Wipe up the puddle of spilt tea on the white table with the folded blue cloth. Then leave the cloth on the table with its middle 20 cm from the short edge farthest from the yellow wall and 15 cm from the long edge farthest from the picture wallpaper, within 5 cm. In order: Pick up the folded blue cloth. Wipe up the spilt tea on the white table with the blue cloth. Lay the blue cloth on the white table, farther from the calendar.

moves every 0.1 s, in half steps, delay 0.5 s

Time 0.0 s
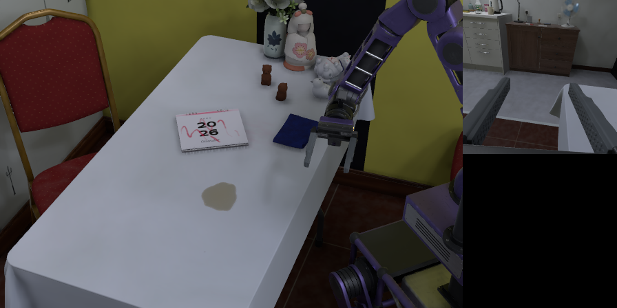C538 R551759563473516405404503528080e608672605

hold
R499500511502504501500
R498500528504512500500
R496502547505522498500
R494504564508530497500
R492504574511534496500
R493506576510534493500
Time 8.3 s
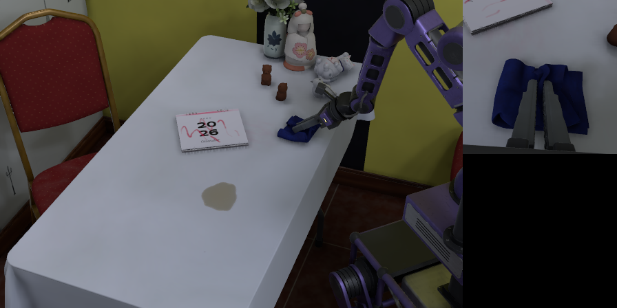C538 R544811672434566536548500588007e599688619

R460424453498490499500
R446442437498486499500
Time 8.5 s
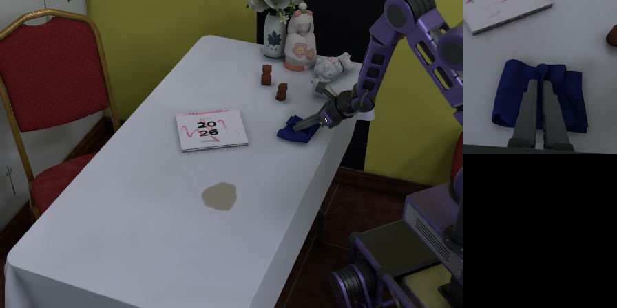C538 R545809672434566536548500588005e600687618

R437458426499484502500
R432472419499482502500
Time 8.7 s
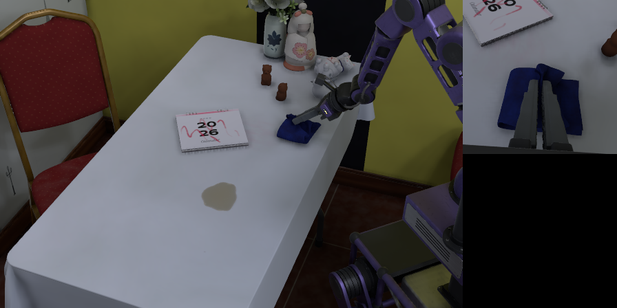C538 R543800671434566535547500588005e604682615

R433480418500482500500
R434490418500482500500
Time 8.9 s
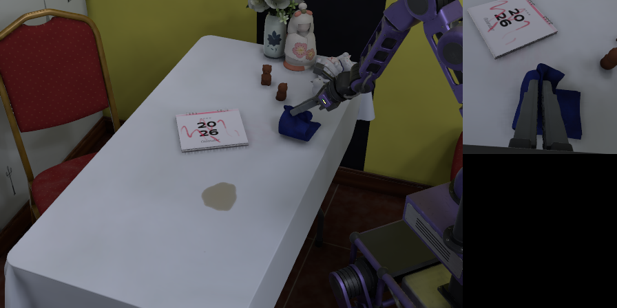C538 R540791667433566534545500590005e608675609

R431496417499482502500
R432502419499482502500
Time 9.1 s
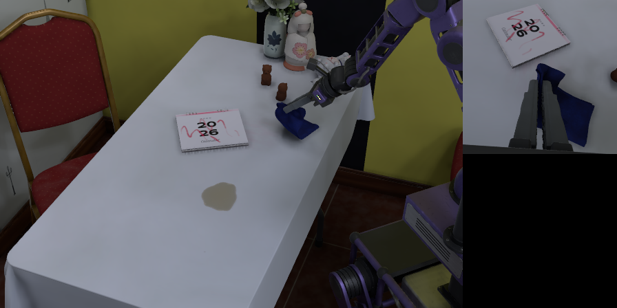C538 R534785660431566530540500592005e611671605

R431506417502482501500
R431510417502482501500
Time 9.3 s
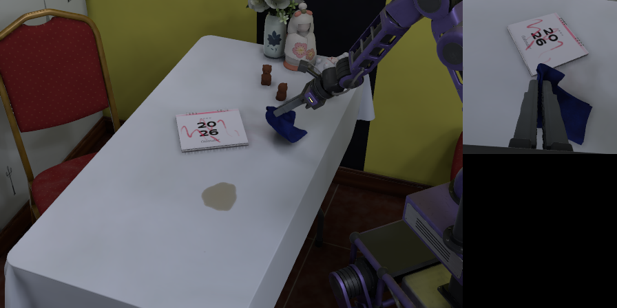C538 R527783651429566525533500594005e610669601

R433518418499482502500
R436530424499482502500
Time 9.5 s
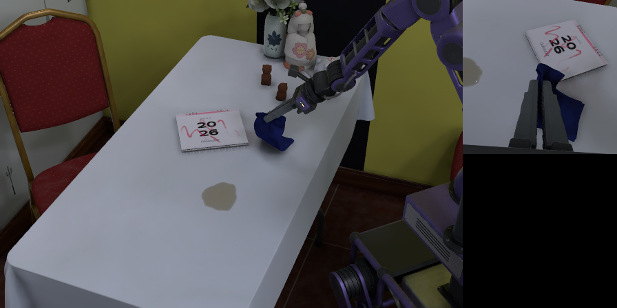C538 R519782642428566520527500596005e609669599

R439542427500484500500
R449560439500486500500
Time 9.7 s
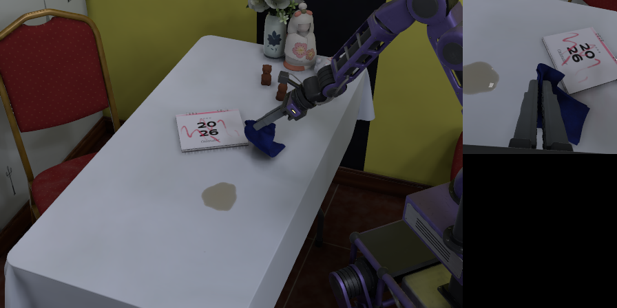C538 R512782634426566515521501598005e606670597

R462574454500490500500
R479576475499494502500
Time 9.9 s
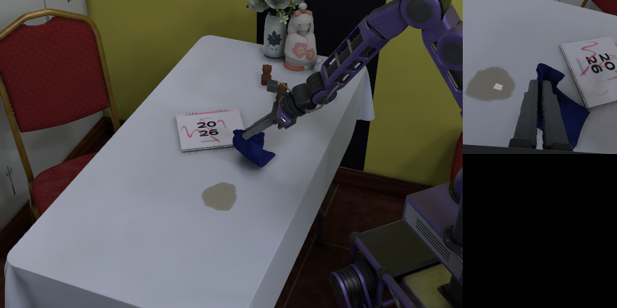C538 R504784625425566511514500599005e602672595

R491568487
R499554497
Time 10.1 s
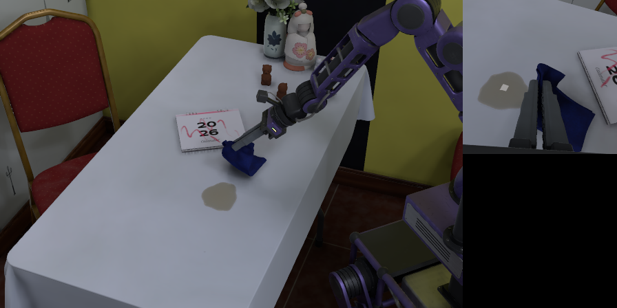C538 R497787617425566506508500600005e597675594

R500538500
R502520501
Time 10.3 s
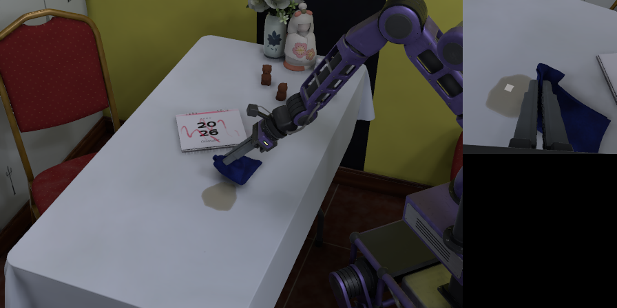C538 R492795611425566502503500600005e590679593

hold
R500504500501500498500
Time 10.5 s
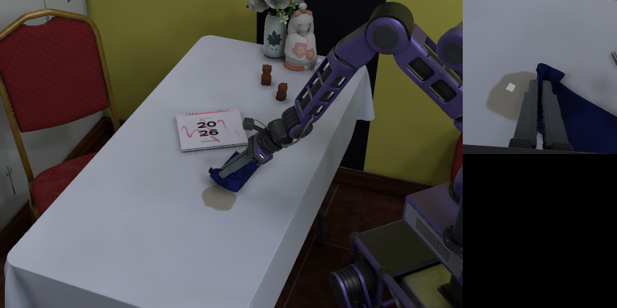C538 R490803608424565501501501600005e584685592

hold
R500502500
